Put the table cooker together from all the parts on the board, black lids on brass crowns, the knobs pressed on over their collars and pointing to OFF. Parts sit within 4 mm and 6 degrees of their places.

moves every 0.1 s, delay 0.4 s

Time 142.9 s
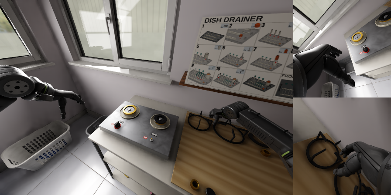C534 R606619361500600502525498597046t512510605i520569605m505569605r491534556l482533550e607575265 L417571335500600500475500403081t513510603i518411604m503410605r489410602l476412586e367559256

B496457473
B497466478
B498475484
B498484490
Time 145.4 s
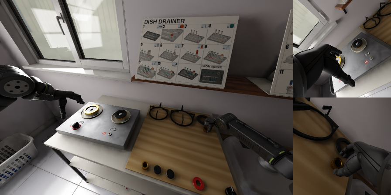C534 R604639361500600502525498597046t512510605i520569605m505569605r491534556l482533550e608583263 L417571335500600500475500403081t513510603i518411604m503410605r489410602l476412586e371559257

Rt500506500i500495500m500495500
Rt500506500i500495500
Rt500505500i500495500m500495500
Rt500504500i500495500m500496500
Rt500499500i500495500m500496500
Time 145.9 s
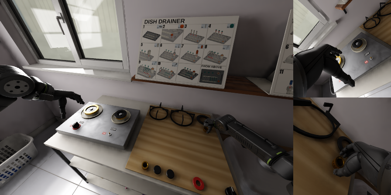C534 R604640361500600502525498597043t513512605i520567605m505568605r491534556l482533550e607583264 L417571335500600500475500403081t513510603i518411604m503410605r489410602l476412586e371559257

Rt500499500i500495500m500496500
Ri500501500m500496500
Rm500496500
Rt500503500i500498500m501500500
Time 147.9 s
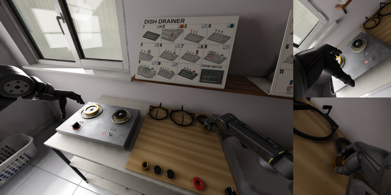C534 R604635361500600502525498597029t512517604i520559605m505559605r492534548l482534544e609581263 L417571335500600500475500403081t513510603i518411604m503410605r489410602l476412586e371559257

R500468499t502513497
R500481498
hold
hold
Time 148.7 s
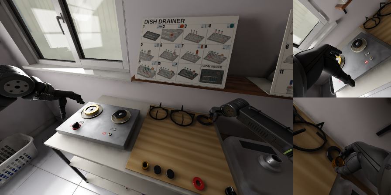C534 R604615361500600502525498597028t513517604i520559605m505558605r492536547l482535543e612573263 L417571335500600500475500403081t513510603i518411604m503410605r489410602l476412586e371559257

B496505529
B494507540
B492509551
B491510560
B490511568
B489512574
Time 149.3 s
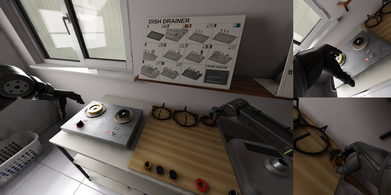C534 R604615361500600502525498597028t513517604i520559605m505558605r492536547l482535543e610573264 L417571335500600500475500403081t513510603i518411604m503410605r489410602l476412586e370559255

B489513578
R500499499 B488514581
B488514582
B488514581
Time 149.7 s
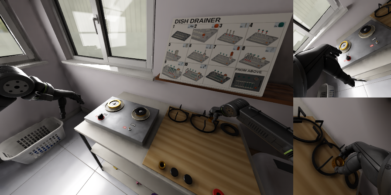C534 R604615360500600502525498597028t513517604i520559605m505558605r492536547l482535543e612573262 L417571335500600500475500403081t513510603i518411604m503410605r489410602l476412586e371559257

Rt500513497 B489513578
B489512573
B490511566
B491510558
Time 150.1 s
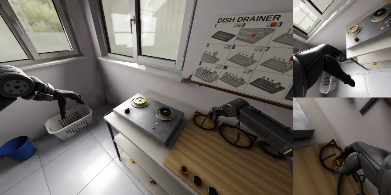C534 R604615361500600502525498597028t513517604i520559605m505558605r492536547l482535543e612573262 L417571335500600500475500403081t513510603i518411604m503410605r489410602l476412586e371559257

B493508549
B494506539
B496505527
B498503514
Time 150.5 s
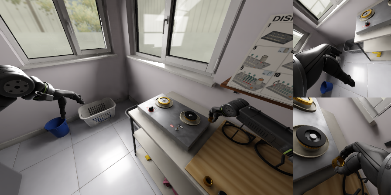C534 R604615361501600502525498597028t512518604i520559605m505558605r492536547l482535543e610573265 L417571335500600500475500403081t513510603i518411604m503410605r489410602l476412586e370559255

hold
hold
hold
hold
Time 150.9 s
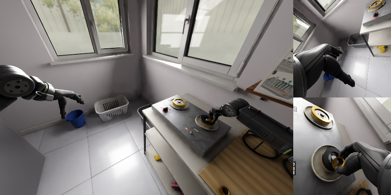C534 R604615361501600502525498597028t512518604i520559605m505558605r492536547l482535543e612573263 L417571335500600500475500403081t513510603i518411604m503410605r489410602l476412586e372559257

hold
hold
hold
hold
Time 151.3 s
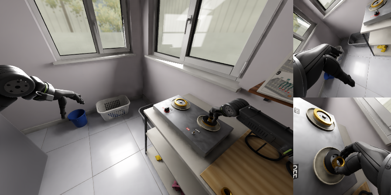C534 R604615361500600502525498597028t512518604i520559605m505558605r492536547l482535543e611573263 L417571335500600500475500403081t513510603i518411604m503410605r489410602l476412586e371559257

R501492501
R501485503
R503484509
R504490512500499500500
R504496510
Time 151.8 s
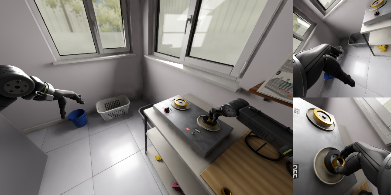C534 R604615361500600502525498597028t512518604i520559605m505558605r492536547l482535543e612573263 L417571335500600500475500403081t513510603i518411604m503410605r489410602l476412586e371559257

R502499505
hold
hold
hold
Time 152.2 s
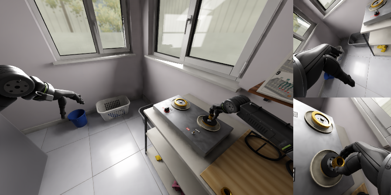C534 R605611364500600502525498597028t512518604i520559605m505558605r492536547l482535543e610571266 L417571335500600500475500403081t513510603i518411604m503410605r489410602l476412586e372559257

R501509499
R501518499499500500500t502513497m499494498
R501522499
R501519498499500501500
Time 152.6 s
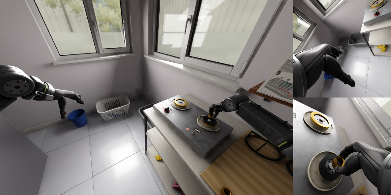C534 R605611365500600502524498597028t512517604i520559605m505558605r492536547l482535543e609571267 L417571335500600500475500403081t513510603i518411604m503410605r489410602l476412586e371559257

R500514498
R500511498t501510498i500495499m500496499
R500506499500500500500t500503500i500498500m500499500
Rt500499500i500501500m500501500
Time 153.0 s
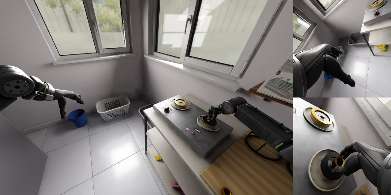C534 R605616365500600501524499597028t513518604i520559605m505558605r492536547l482535543e609573267 L417571335500600500475500403081t513510603i518411604m503410605r489410602l476412586e371559257

Rt500499500i500501500m500501500
Rt500499500i500502500m500502500
Rt500498500i500502500m500503500
Rt500495500i500506500m500506500r500499501l500499501
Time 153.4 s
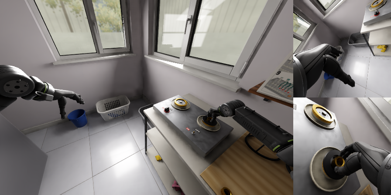C534 R605620365500600500524500597030t513516605i520559605m505559605r492536547l482535543e608575267 L417571335500600500475500403081t513510603i518411604m503410605r489410602l476412586e371559257

Rt500496500m500506500r500498503l500500502
Rr500499505l500498504
Rm501502500r500499504l500499502
Rl501498503
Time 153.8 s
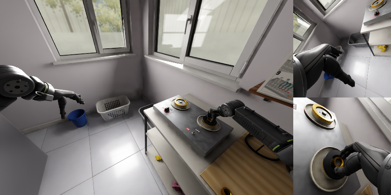C534 R605620365500600500524500597036t513514604i520563605m505563605r492535547l482535543e608575267 L417571335500600500475500403081t513510603i518411604m503410605r489410602l476412586e372559257

R500499499r500500502l501499503
Ri500501500r500500502
R500498499
Rr500500502l500500501
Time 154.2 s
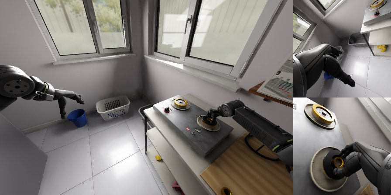C534 R605620365500600500524500597043t513511604i520566605m505567605r492534552l482533547e608575267 L417571335500600500475500403081t513510603i518411604m503410605r489410602l476412586e371559257

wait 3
R501492499
R500487499
R500487499
hold
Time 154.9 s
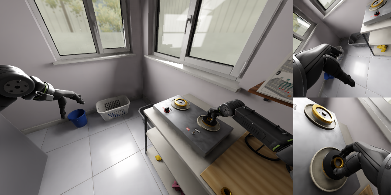C534 R605620365500600500524500597043t513511604i520567605m506567605r492534555l482532550e608575267 L417571335500600500475500403081t513510603i518411604m503410605r489410602l476412586e372559257

hold
hold
hold
Rt500498501i499503501m499496499
